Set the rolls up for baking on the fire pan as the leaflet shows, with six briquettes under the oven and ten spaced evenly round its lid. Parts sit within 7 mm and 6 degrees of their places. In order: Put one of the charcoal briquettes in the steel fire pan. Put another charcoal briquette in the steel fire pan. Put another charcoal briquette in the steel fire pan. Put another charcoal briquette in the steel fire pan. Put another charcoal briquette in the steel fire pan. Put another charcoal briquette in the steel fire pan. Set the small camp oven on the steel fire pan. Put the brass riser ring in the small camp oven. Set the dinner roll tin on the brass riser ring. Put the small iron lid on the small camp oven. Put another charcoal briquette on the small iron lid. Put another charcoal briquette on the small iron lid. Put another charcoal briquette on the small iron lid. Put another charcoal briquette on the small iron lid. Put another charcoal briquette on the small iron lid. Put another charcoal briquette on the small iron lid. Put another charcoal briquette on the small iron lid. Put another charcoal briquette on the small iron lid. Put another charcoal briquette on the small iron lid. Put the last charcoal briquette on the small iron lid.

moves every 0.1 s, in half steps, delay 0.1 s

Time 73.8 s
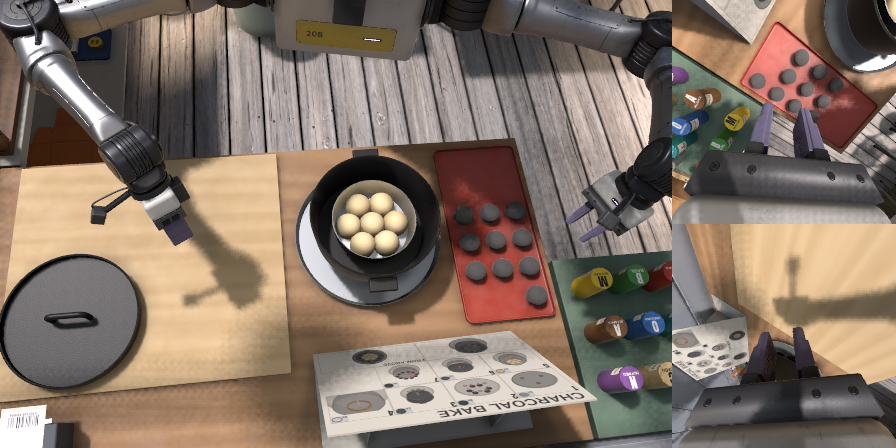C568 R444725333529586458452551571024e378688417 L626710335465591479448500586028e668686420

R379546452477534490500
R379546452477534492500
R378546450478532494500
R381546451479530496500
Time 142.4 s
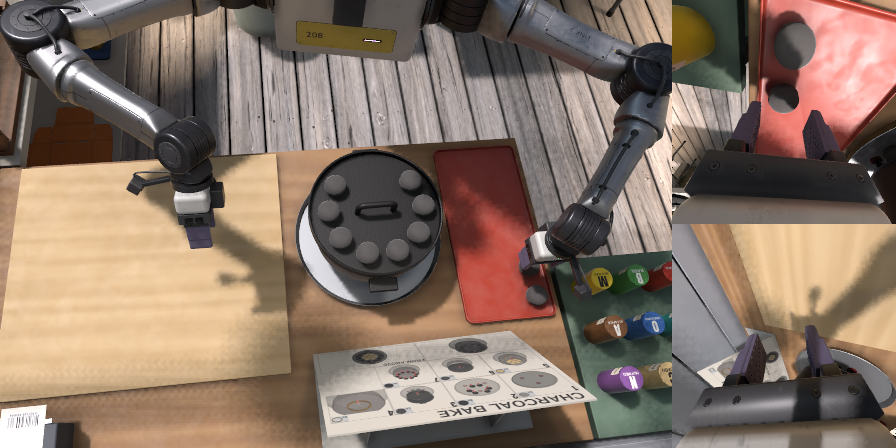C568 R455721331505585447492553584050e387682404 L625754333500600500401500489053e661691405

hold
hold
L500522500
L500540500
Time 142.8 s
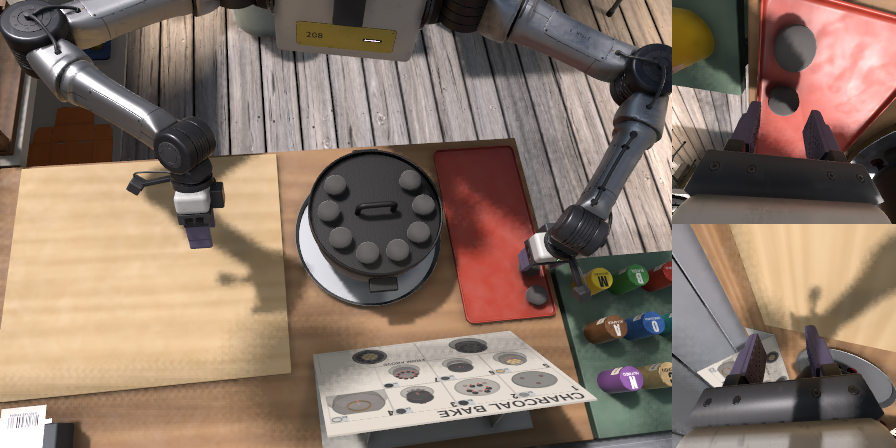C568 R455721331505585447492553584050e387682404 L625755333500600500401500489053e661691405

L500546500
L500536500
L500522500
Le500492496
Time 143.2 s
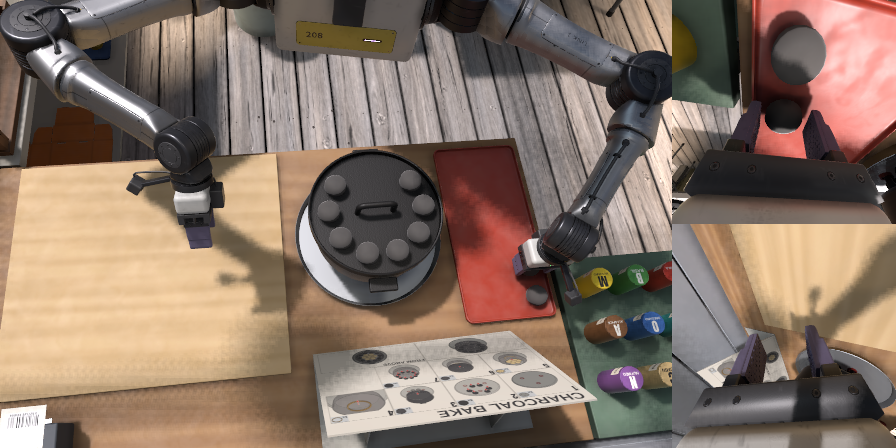C568 R455721331505585447492553584050e387682404 L625764333500600500401500489053e660694403

hold
hold
L500500500502500499460
L500500500502500499460
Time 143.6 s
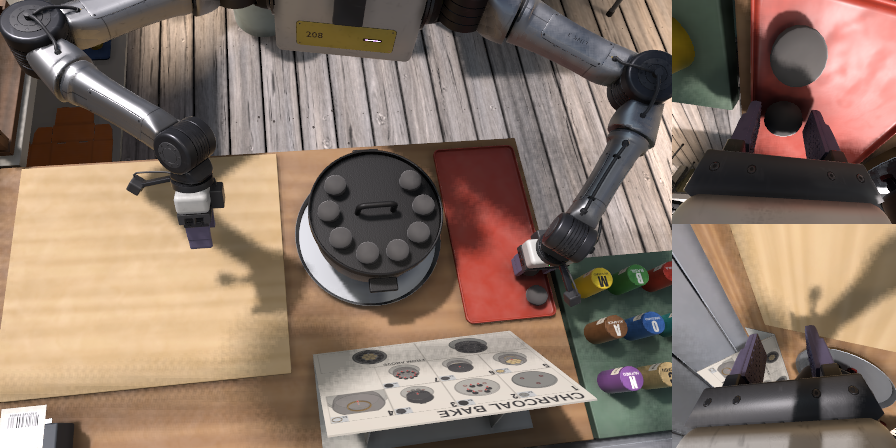C568 R455721331505585447492553584050e387682404 L625764333500600500401500489053e660693403

L500500500500500500460
hold
L500500500500500500460
L500500500500500500490
